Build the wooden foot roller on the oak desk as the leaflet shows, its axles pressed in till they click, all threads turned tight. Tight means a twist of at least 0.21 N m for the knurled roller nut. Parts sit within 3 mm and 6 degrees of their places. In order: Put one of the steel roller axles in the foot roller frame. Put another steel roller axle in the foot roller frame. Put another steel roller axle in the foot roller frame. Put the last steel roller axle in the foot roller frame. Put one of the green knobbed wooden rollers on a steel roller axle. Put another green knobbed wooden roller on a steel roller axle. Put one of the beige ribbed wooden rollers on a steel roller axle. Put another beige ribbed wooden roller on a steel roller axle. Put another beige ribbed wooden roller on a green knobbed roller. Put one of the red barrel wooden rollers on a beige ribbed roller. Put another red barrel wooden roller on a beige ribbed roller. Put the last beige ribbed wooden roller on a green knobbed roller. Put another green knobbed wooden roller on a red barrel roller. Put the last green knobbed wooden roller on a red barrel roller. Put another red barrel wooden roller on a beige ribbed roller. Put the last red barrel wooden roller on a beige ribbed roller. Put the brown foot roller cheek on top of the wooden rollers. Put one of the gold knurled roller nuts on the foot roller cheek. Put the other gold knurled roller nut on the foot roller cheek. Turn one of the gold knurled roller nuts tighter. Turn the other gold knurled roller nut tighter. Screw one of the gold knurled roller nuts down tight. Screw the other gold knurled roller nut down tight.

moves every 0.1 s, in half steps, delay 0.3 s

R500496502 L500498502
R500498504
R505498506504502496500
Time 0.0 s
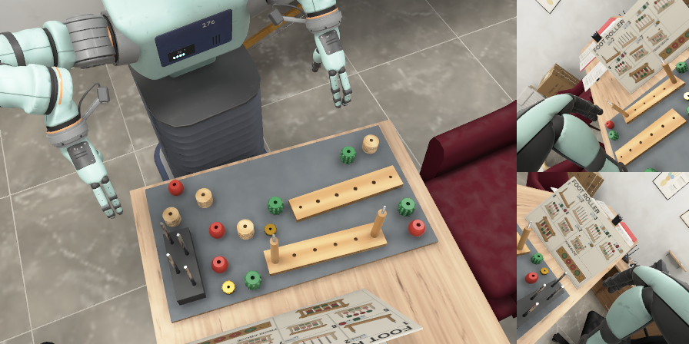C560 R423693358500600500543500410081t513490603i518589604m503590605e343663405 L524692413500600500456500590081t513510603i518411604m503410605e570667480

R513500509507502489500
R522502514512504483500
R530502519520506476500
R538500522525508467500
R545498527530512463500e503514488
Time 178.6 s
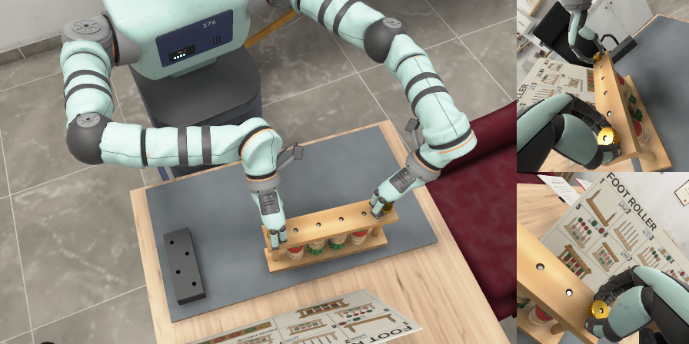C560 R497729351500600500517500401024t512522604i519557605m504561605e417678377 L552729365500600500583500555021t513476604i517443605m503443605e556695446

R498498502500492500500m500499500
R498498502500458500500
R498498504500424500500t500502501i500498500m499497500
R498498502500408500500t500503501i500496500m499495500
R498496500500410500500t500504500i500496500m500495500
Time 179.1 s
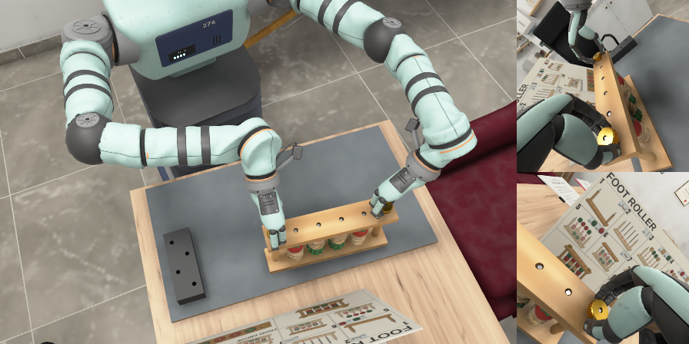C560 R497729351500600500518500402028t512520604i518560605m504562605e416678377 L552729365500600500583500555021t513476604i517443605m503443605e556695446

R498496500500444498500t500502500i500495500m500495500
R498496500500484498500t500507498i499497499m500498499
R498496502500512498500t500517495i499492498m500496498
R498498502500530500500t500526490i499487495m501493497
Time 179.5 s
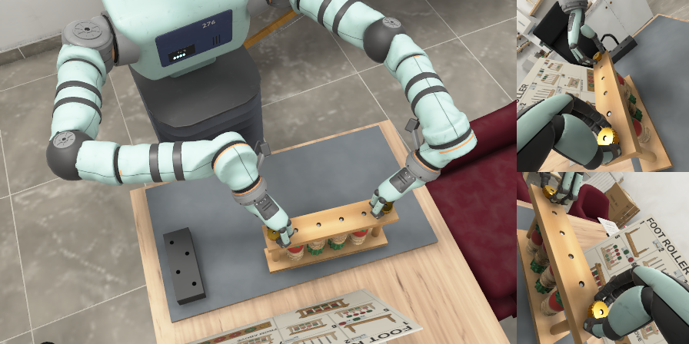C560 R497729352499600500573501432024t513521605i518557605m503558606e405687373 L552729365500600500583500555021t513477604i517443605m503443605e556695446

R498496502500536500500t500526490i499485495m501491497
R498496500500536500500t501522492i499487496
R498496500500536500500t503524491i499486495m500490496e527480505
R496496500500536500500m500489496
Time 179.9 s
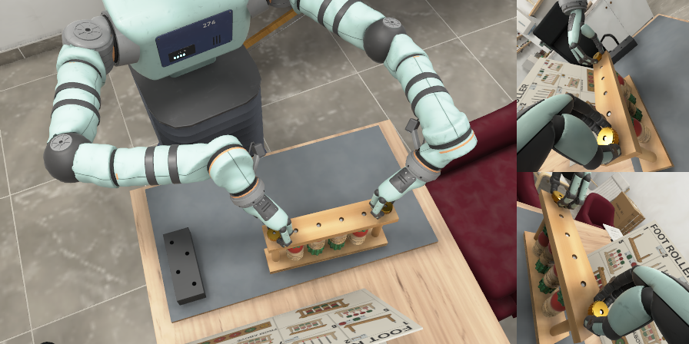C560 R497729352500600500570500429020t513524604i518555605m503558605e405687373 L552729365500600500583500555021t513476604i517443605m503443605e556695446

R496496498500538500500i499488495
R494496499500538500500
R492496499500538502500t508524491i499489496
R492496499500536502500t503518493i499491497m500489496 Lt500483494i500514495m500508497
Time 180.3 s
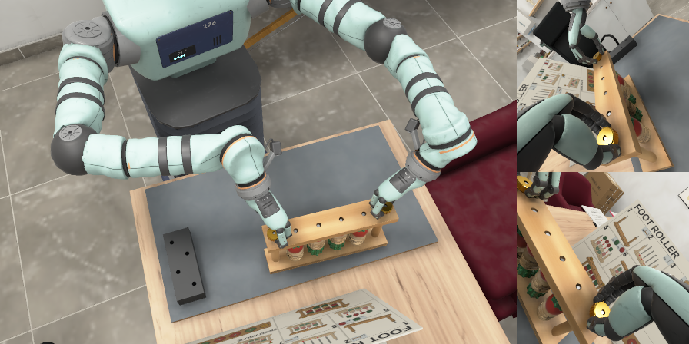C560 R497729352501600500549500413019t510524604i518553605m504559606e409682374 L552729365500600499583500555021t513476604i517443605m503443605e556695446

R492496499498522500500t498504499i500498500m500496499 Lt500494499i500505499m500503499
R490496499t493493501i500503500m500501500 Lt500501500i500501500m500501500
Rt494493501i500504500m500502500 Lt500502500i499500500m501500500
Rt494494500i500504500m500502500 Lt500503500i499500500m500499500
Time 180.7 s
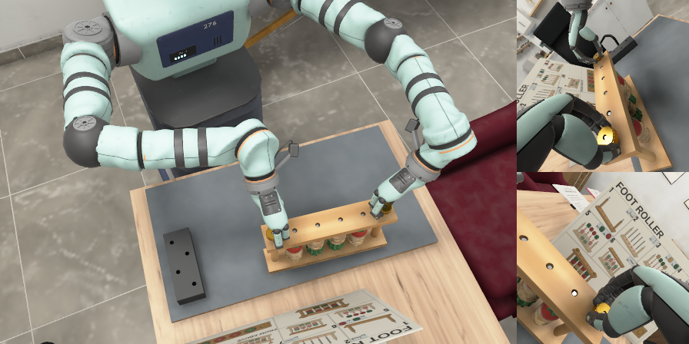C560 R498729352501600501524500403011t516531603i518550603m504559605e416679376 L552729365500600499583501555021t513476604i517442606m503442605e556695446

Rt496496500i500503500m500502500 Lt500503500i499499499m500499499
Rt498493500i500505501m500504500 L498498504502500500500t500505500i500498499m500497499
Rt500493501i499507501m499503500 Li500497499
Rt502495501i499507501m499500500 Li500498500m500498500
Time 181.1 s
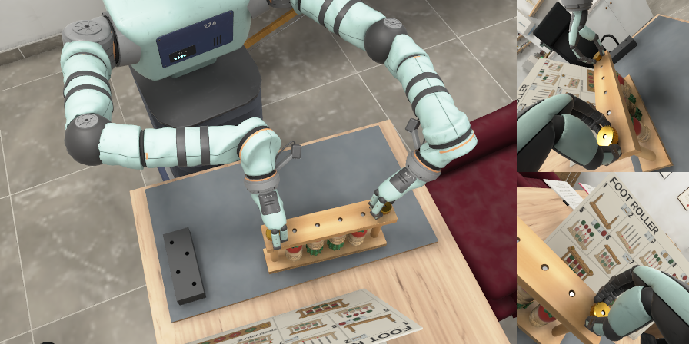C560 R497729352501600500521499402022t512523604i518555604m504562606e416678376 L552729365500600499583500555026t513478604i517439606m503439606e556695446

Rt502498500i500503500m499497499 Lt500501500m500500501
Rt502500500 Lt500501500i500501500m500501500
Ri500499500 Lt500501501
R498496502 Li501501500
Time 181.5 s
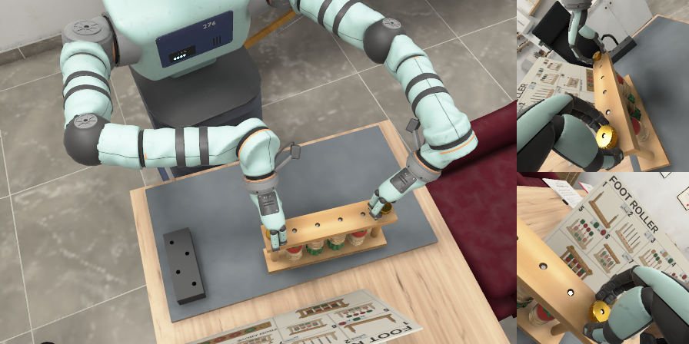C560 R497729351500600500520500402034t511516605i518562605m504565606e416678376 L552729365500600500583500555033t513482604i517437605m503437605e556695445

hold
hold
R498498502500462500500 L494496501
R496498502502424500500t500503500i500498500m500498500 L492496499t500497500i500502500m500502500
R492498501500410500500t500505500i500496500m500496500 Lt500495500i500508500m500505500
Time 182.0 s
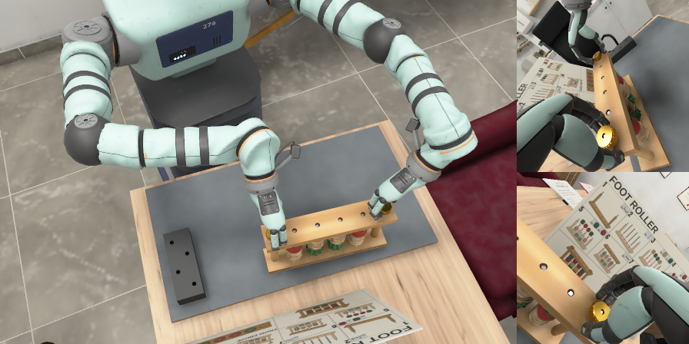C560 R497729352500600500520500402033t512516604i518562605m503562605e416678376 L552729365500600500583500555033t513483605i518437605m503437605e556695445

R494496499498414498500t500505500i500496500m500496500 Lt500495500i500505500
R498496500500448498500t500505500i500496500m500496500 Lt500495500i500505500m500505500
Rt500499500i500496500m500496500 Lt500500499i499500500m500505500
R498498502500512500500i500496500m500498500 Lt500499499m500502500
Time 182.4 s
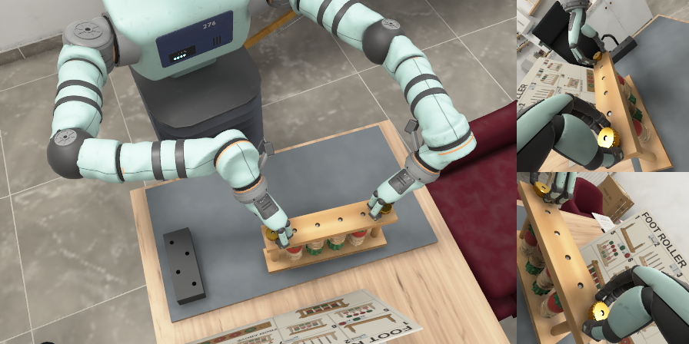C560 R496729352500600500568500426027t513519605i518559605m503559605e407685373 L552729364500600500583500555027t513480605i518442605m503441605e555695445

R498498502500530500500t500511498i500496499 Lt500489497i500507498m500502499
R498498502500536500500t501519495i500492497m501496498 Lt501479494i500513496m501505497
R498496502500536500500t501520494i499491497m501494498 Li500513496m501506497
R498496502500536500500i499490497m500492497
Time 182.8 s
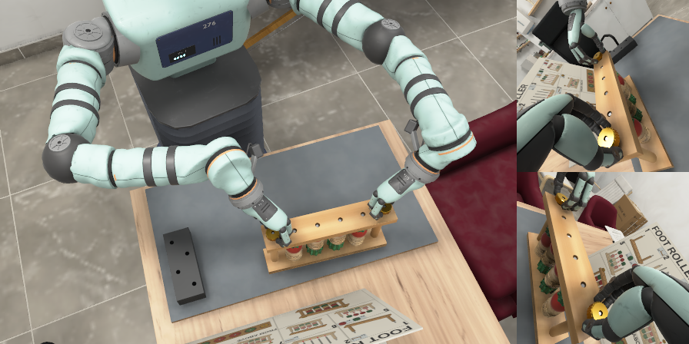C560 R496729351500600500573500431024t513519605i518555605m503557605e404687373 L552729364500600500583500555025t513480604i517442605m503443606e555695445

R498496500500536500500t503520493i499488496m500490497 Li499513496m500507498
R496496500500536500500t505523492i499487495m500489496 Lt501481494
R496496500500536500500t507525491i499487495m500488496 Lt501479493i499515495m500508497
R494496501498538500500 Lt502477492i499517495m500509497
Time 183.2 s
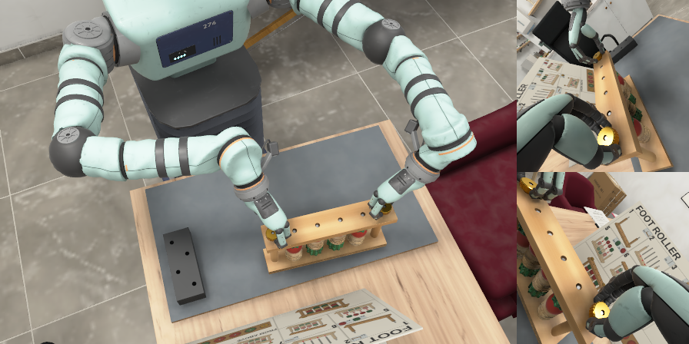C560 R497729352501600500551500414020t510523604i518553604m503558605e408684374 L552729364500600500583500555021t513477604i518443605m504443605e555695445

R492496501498536502500t502517494i499491497m500489497 Lt501482494i499514496m500507498
R492496499500522502500t496501500i500499500m500497499 L498496504t500494499i500505499m500503500
Rt493491502i500505501m500501500 Lt500502500i500501500m500501500
Rt493489502i501506501m500503500 Lt500503500i500500499m500500499
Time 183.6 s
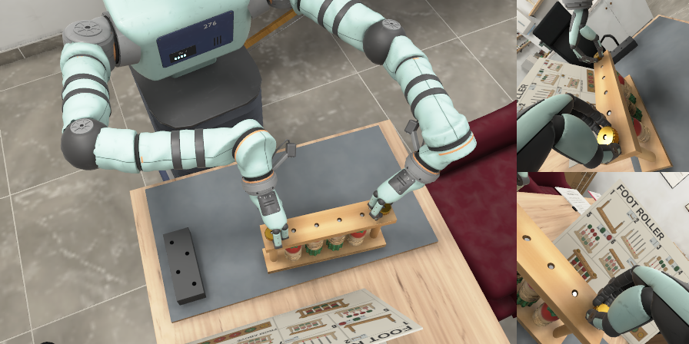C560 R497729352501600500526500403008t518532602i518548603m503558605e414680375 L551729364500600500583500555021t513475604i518442605m503442605e555695445

Rt493490501i500506501m500504500 Lt500503500i500500499m500499499
Rt494493501i500504501m500504500 Lt500503500i500499499m500499499
Rt496493500i500506501m500504500 Lt500503500i500498500m500498500
Rt498493500i500506501m500502500
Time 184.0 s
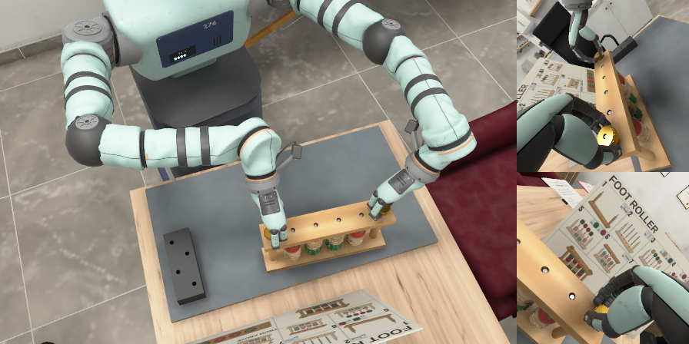C560 R497729352500600500519500402017t516526604i518552604m503559605e416679376 L551729364500600500583500555026t513478604i518440605m503439606e555695445

Ri500506501m501500500 Lt500502500
Rt501498501m500499500 Lm501500500
Lm500501500
Rt501501500i500501500 Lm500501500
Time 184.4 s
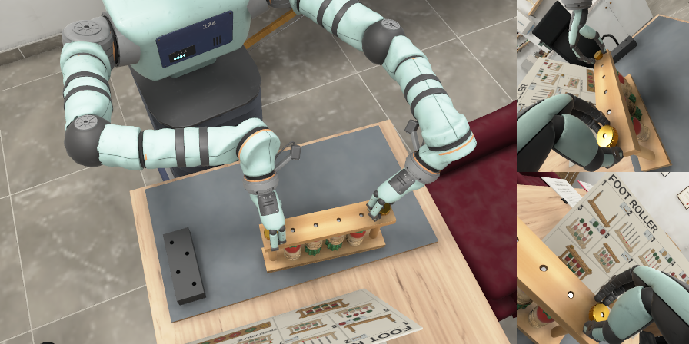C560 R496729351500600500520500402031t511517604i518558605m503563605e416679376 L552729364500600500583500555030t513481604i518438605m503438605e555695445

Ri500501500 Li500501500
hold
hold
Rt500497500i500503500m500503500 Lt500504500i500498500m500498500
Rt500493500i500507500m500506500 Lt500508500i500494500m500494500
Li500494500m500494500
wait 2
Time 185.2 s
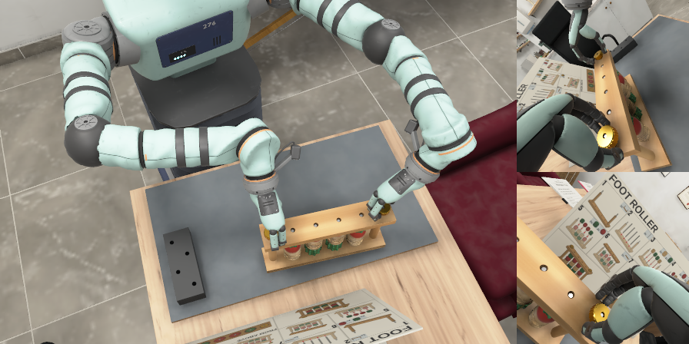C560 R496729351500600500520500402034t512516604i518562605m503563605e416679376 L552729364500600500583500555032t513482604i518438605m503438605e555695445

hold
R496494502 L496494504t500501500
R498484502 L496484504
R496472502 L496472502
R490474503 L496474500
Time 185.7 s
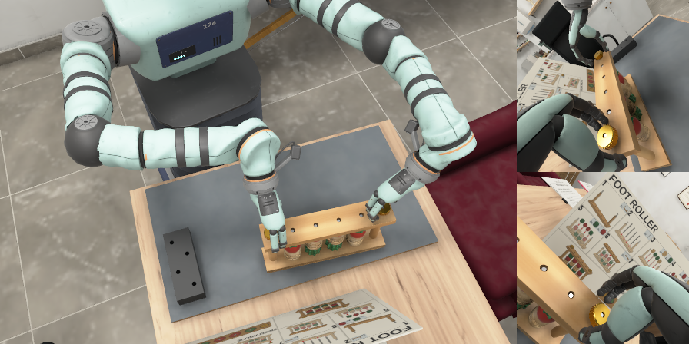C560 R496729351500600500520500402046t512510604i518569605m503568605e416679376 L552729364500600500583500555045t513489604i518432605m503432605e555695445

R486480503 L494480499
R490488503
hold
R498498502
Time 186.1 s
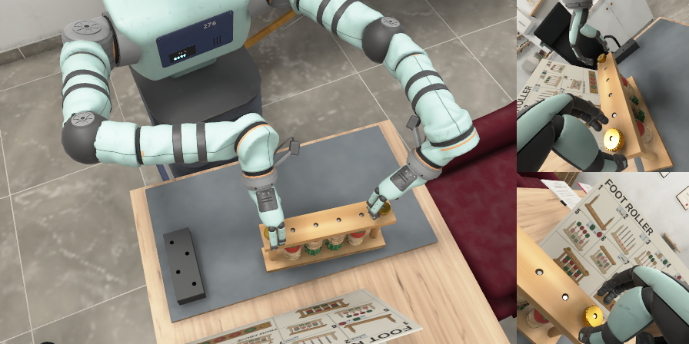C560 R496725352500600500520500402046t512510604i518569605m503568605e415677377 L552725364500600500583500555045t513490604i518432605m503432605e554693444

L496496504
R496498502500498500500 L496498504500498500500e496494498
R496508502500484500500 L496508504500484500500e514502515
R498520500500468500500t501504500i500497500m500497500 L496518504498468498500t500497500i500503500m500503500
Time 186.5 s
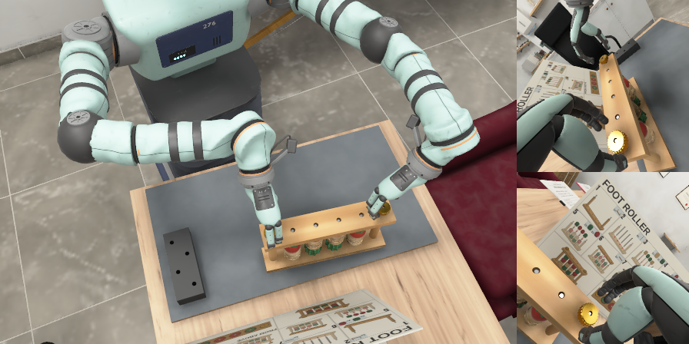C560 R495724352500600500520500402046t512510604i518569605m503568605e414676376 L551724363500600500583500555045t513490604i518432605m503432605e554692443

R500520500500464500500t501506500i500495500m500495500 L496520504498464500500t500494500i500505500m500505500
R498514502500466498500i500495500m500495500 L498514502500466502500t500498500i500502500m500502500
R496506502500478498500t500504500i500498500m500499500 L498506502500478500500t500493500i499504500m500502500
Rt500512498i500493499m500496499 Lt500499500i500502500m500502500
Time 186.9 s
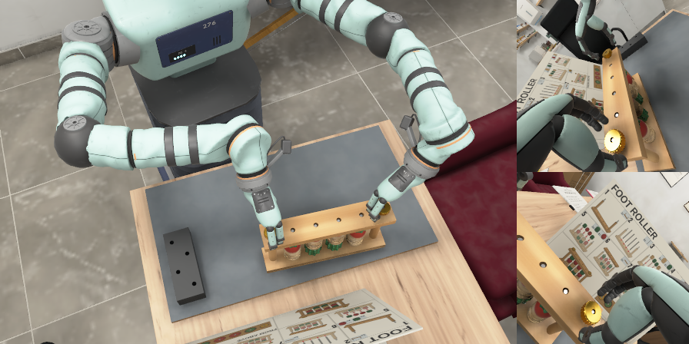C560 R494727352500600500532500405045t512511604i518568605m503568605e411679375 L551727364501600500576499565044t513489604i518432605m503432605e558693448

Rt500501500i500498500m500499500 Lt500494499i500504499m500503499
Ri500501500 Lt501485497i500510498m501507498
R500498502500496500500t500495501i500502500 L498496502500496500500t500501500i500499500m501500500
R498498502500468500500e488510497 L498496502500468500500t499505501m500498501
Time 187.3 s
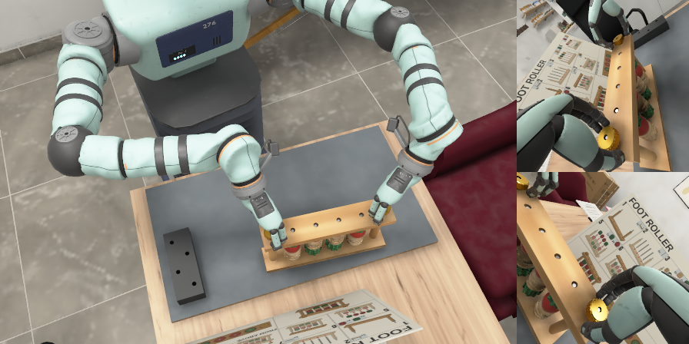C560 R494729352500600500547500412032t513518604i518562605m503563605e407683374 L551729364501600500564500577034t513484604i518437605m503436605e562694452

R496496502500436500500 L498496502500434500500t499507501i500496501
R496496504500420500500 L498496502500420500500t500503501
R496498502500416500500 L496496502498418500500i500500501
R498496500500416498500 L496496502498416500500i500501500
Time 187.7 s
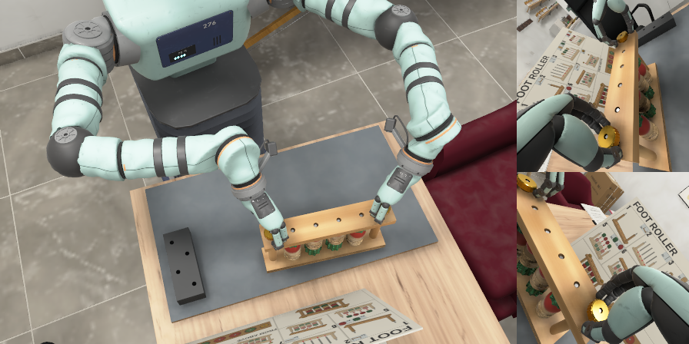C560 R495729352500600500556500417033t513517604i518562605m503562605e406684374 L551729364500600500555499583030t513481604i518438605m504438605e563693454

R498498500500416498500t500503500i500499500m500498500 L498496500500416500500t500497500i500503500m500502500
R498498500500416500500t500506500i500493500m500495500 L500496500500416500500t500494500i500507500m500505500
R498498502500420500500i500496500m500495500 L498496502500420500500t500494500i500506500m500505500
R498496502500448498500t500505500i500496500m500495500 L498496502498448500500t500495500i500507500m500505500
